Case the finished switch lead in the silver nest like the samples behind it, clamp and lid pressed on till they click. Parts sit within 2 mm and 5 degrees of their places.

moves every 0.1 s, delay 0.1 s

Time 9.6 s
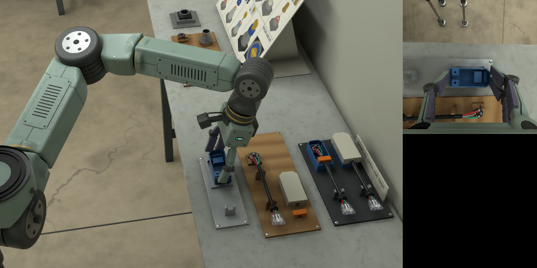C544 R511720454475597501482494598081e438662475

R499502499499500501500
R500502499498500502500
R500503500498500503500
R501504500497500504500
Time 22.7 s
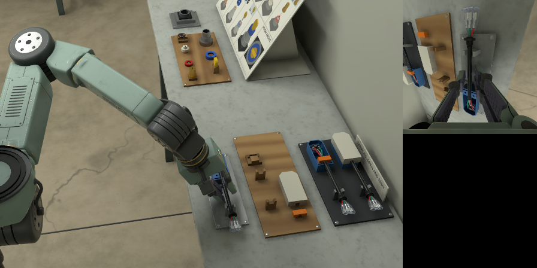C544 R513722435543589514412545484023e413666480

hold
R499497500
R495489498
R496481495499499500500
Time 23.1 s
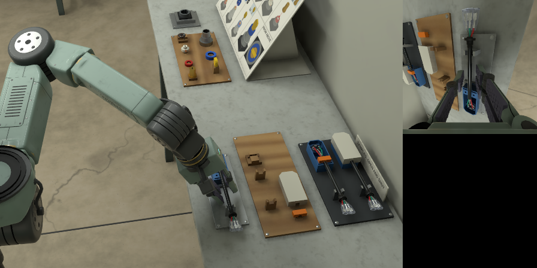C544 R513721435543589514412545484025e413666480

R510479491497494500500
R526483489494486501500
R533491489490475502500
R531498491487466502500
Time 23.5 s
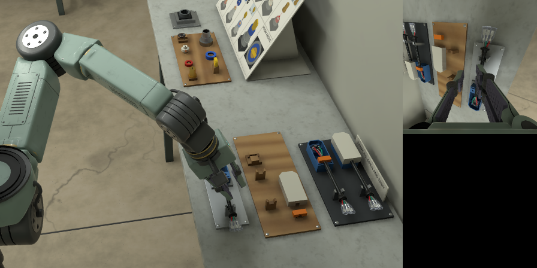C544 R519714431540590515415543469025e419661478

R527501492486463501500
R524500493486463501500
R524500493486463501500
R523501494486463501500
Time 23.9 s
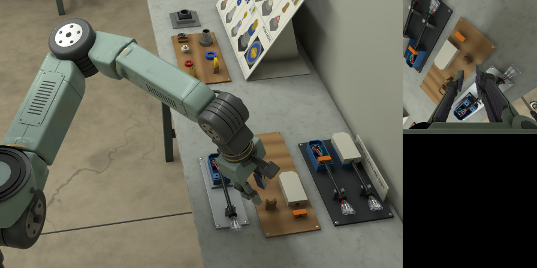C544 R530713428529594514444529422025e438657474

R524500493485463501500
R526500493486464501500
R530500492487465501500
R530501492488470501500
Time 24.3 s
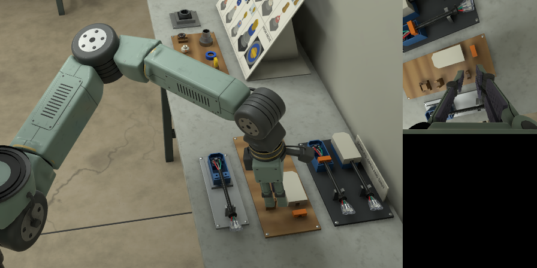C544 R541714425521597508494509401025e450657469

R525501493492482500500
R518500495497491500500
R509500497
R503500499500499499500
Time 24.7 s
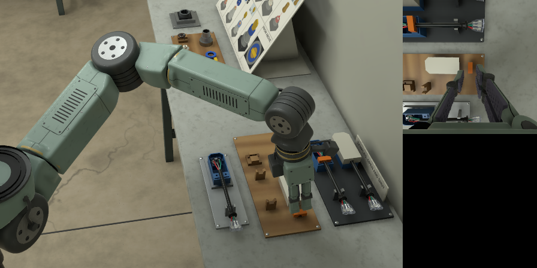C544 R550714422518598503518500402025e460658464

hold
hold
R501506500500501500497
R502513500
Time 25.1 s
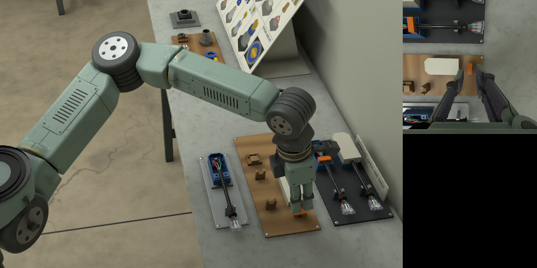C544 R551714422519598503518500402025e460658464

R503517501
R503517501
R502513500
R501509500
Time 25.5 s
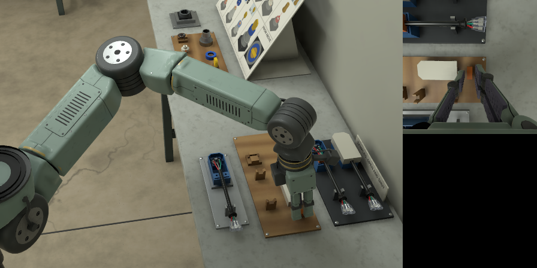C544 R552721422519598503518500402022e461661464

hold
hold
hold
R500500500500500500478
hold
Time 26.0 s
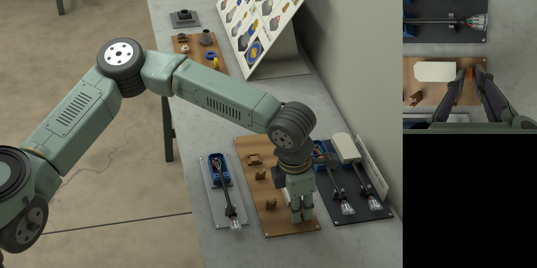C544 R552722423519598503518500402022e462662465

hold
hold
hold
hold
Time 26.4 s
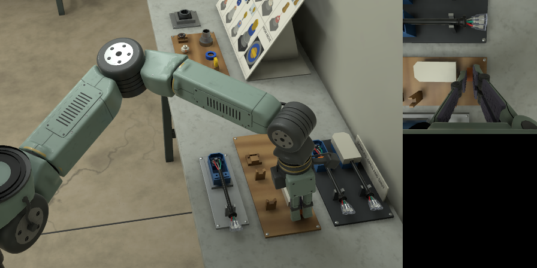C544 R552723422519598503518500402012e462662465

hold
hold
R500494500
R500485500
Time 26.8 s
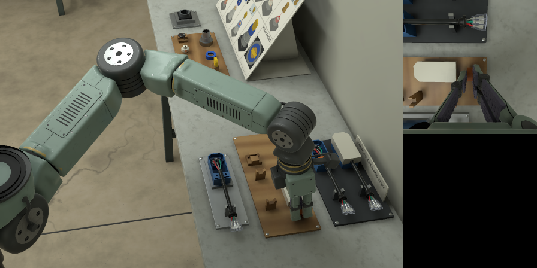C544 R552722422519598503518500402011e462662465

R494477504
R482475511
R470479518e469493515
R461489523
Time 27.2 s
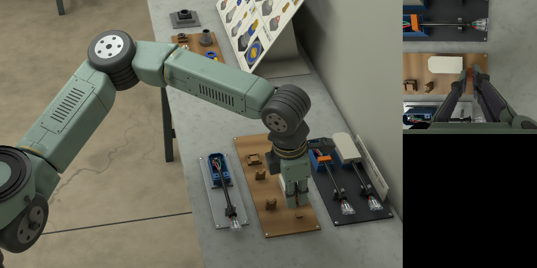C544 R547713426519598503518500402011e458658465

R457497525
R455499526
R454499527
R455500526
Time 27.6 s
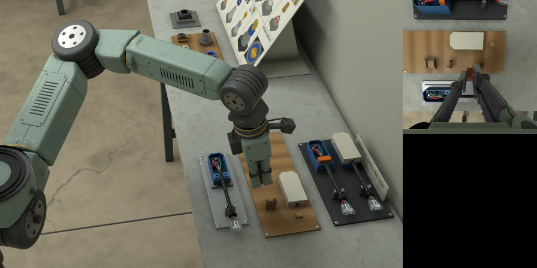C544 R529711436520598503518500402011e439658474

R459502524
R466505520
R476509514
R488512507
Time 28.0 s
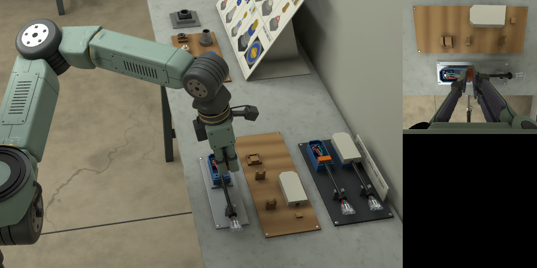C544 R513712446519598503518500402011e419659478

R497510502501500500500
hold
R500501500
hold
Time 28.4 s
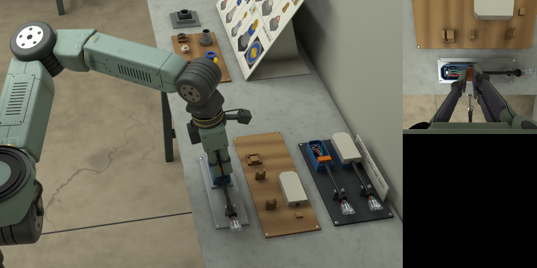C544 R511715447519598504517500402011e416661479

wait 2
R500501500
R500503501
R500504501
R500504501
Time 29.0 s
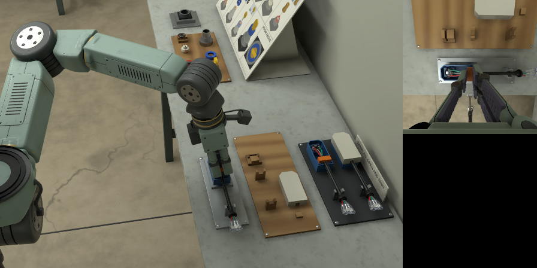C544 R511716447519598504517500402011e416662479

R500503500
R500504500
hold
R500504500499500501500
hold
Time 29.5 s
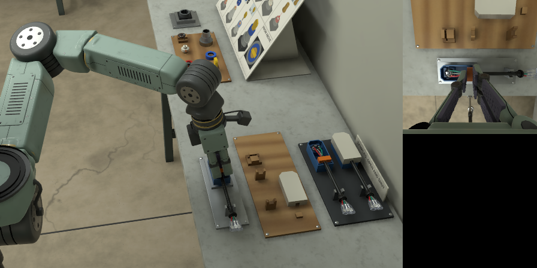C544 R511717447519598504518500402011e416662479

hold
R500500500
R500496499
hold
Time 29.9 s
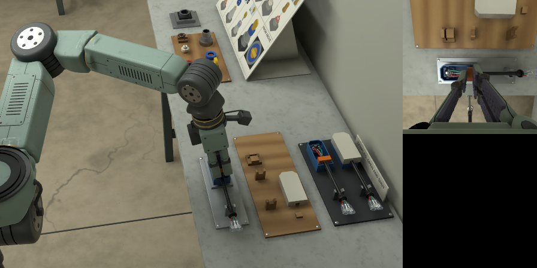C544 R511716447519598503518500402011e416662479

R500497500
hold
R500500500
hold
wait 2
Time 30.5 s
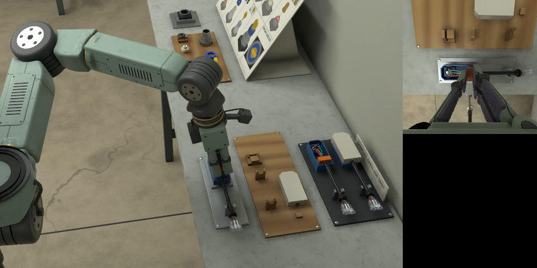C544 R511715447519598503518500402011e416661479

R500501500
R500502500
R500504499
R500504499
R500503500
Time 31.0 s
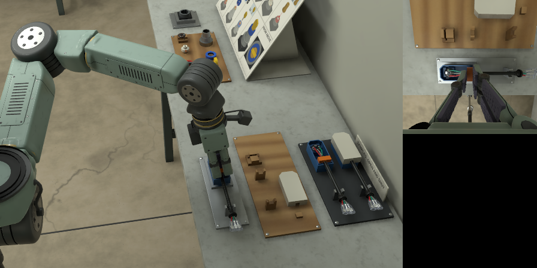C544 R511717447518598503517500402011e416662479

R500503501
R500504500
R500502500
hold
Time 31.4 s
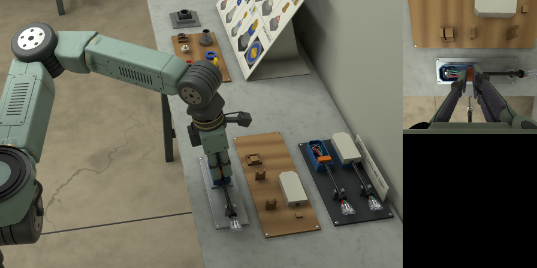C544 R511718447519598503518500402011e416662479

hold
R500504500
R501508500
R501511500
R501514500
R501516501
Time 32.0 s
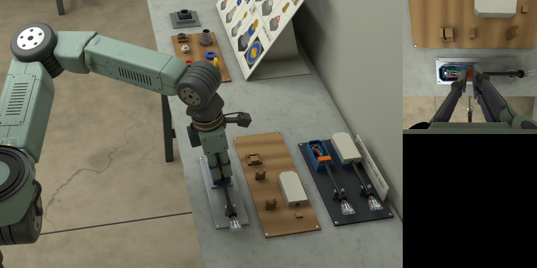C544 R511718447519598503518500402011e416662479

R501516500
R501517500500500501500
R501516500
R501512500
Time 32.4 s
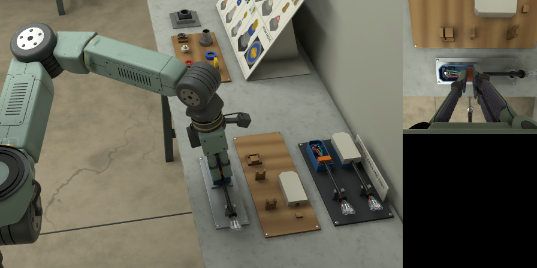C544 R511718447519598504518500402011e416663479

R501508500
R501504500
R500501500
R500500500
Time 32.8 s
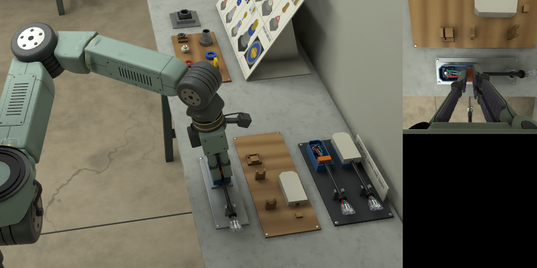C544 R511718447519598504518500402011e416662479

hold
hold
R500500500500500500540
R500500500500500500540
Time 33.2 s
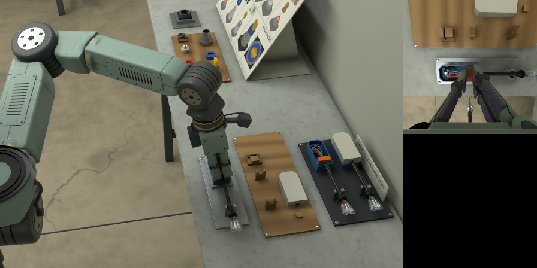C544 R511718447519598503518500402011e416662479

R500499500500500500540
R500500500500500500540
R500500500500500500540
R500500500500500500540
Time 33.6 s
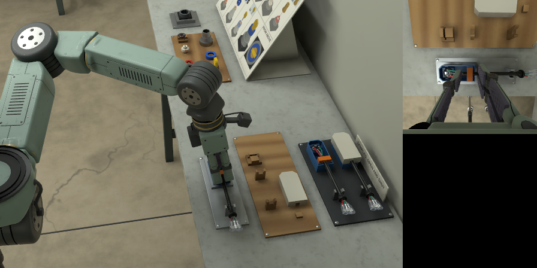C544 R511718447519598503518500402039e416662479

R501500500500500500540
R500500500500500500540
R500500500500500500540
R500500500500500500534
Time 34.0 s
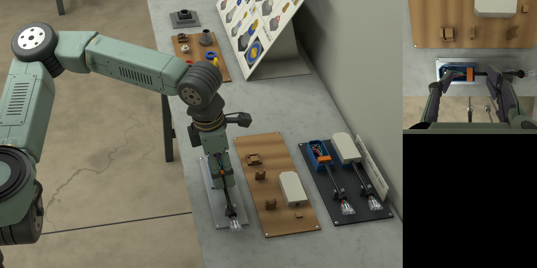C544 R511718447519598503518500402074e416662479

hold
hold
hold
hold
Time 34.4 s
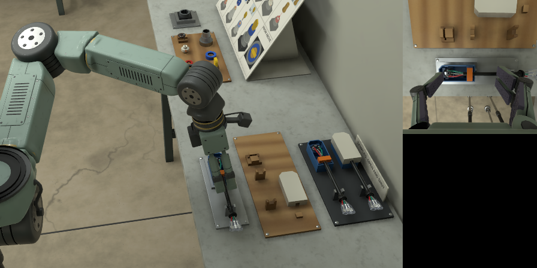C544 R511718447519598503518500402104e416662479

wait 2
R501494500
R502483500
R512480498500500499500
R530485494500500498500
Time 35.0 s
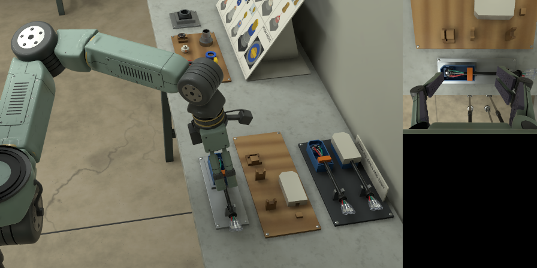C544 R512714447519598503518500402104e416661478

R545494491501500495500
R553501490502501491500
R552505490502501489500
R549506491502501489500
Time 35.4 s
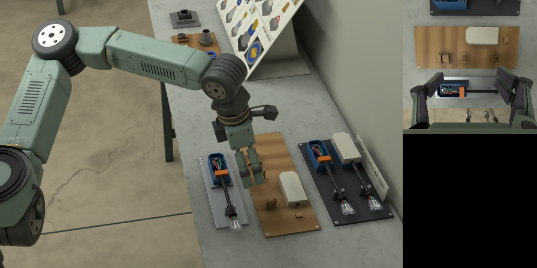C544 R528711444525597504517500401104e430659476

R541505492501500492500
R530504494501500495500
R518502497
hold
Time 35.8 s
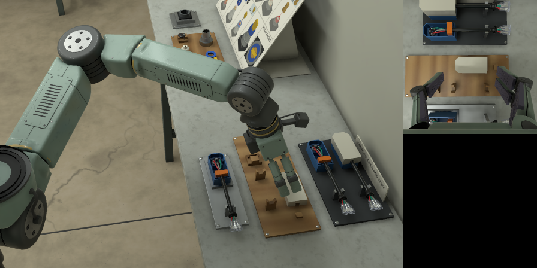C544 R545713440535593506517500401104e442661474

hold
hold
hold
R503506500
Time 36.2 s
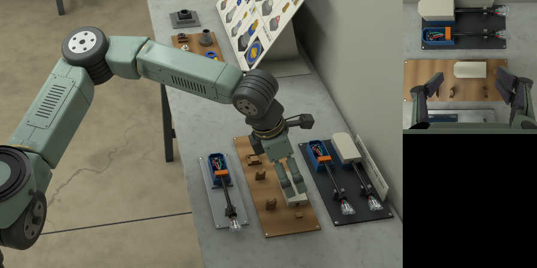C544 R547713440536593506517500401104e443661474

R505512500
R506517501
R507517501
R506516501
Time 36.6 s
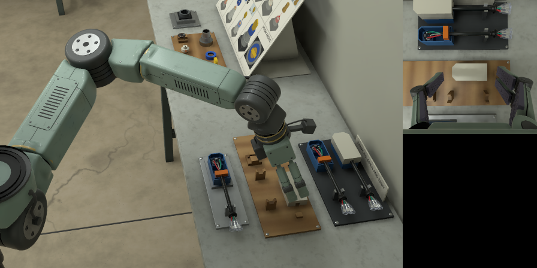C544 R549717440536593506516500401104e445663474

R505513501
R504510501
R503506500
R501503500
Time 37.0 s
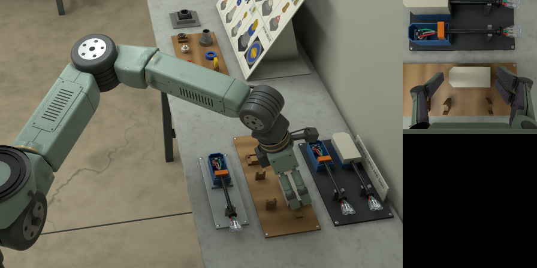C544 R551723441536593506517500401104e447666474

hold
hold
hold
R500500500500500500460
R500500500500500500460
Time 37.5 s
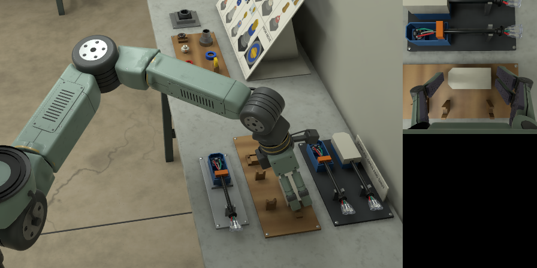C544 R552724441536593506517500401104e447667474

R500500500500500500460
R500500500500500500460
R500500500500500500460
R500500500500500500490
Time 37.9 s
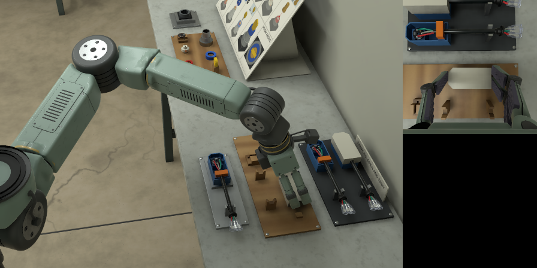C544 R552724441536593506517500401086e447667474

R500500500500500500490
R500500500500500500490
R500495500
R500485500
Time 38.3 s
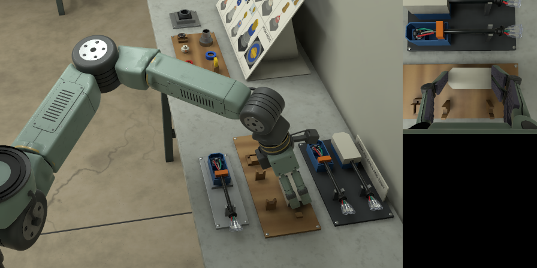C544 R552724441536593506516500401086e447667474

R495476502
R487470504
R475475507e475492506
R462485511501500499500
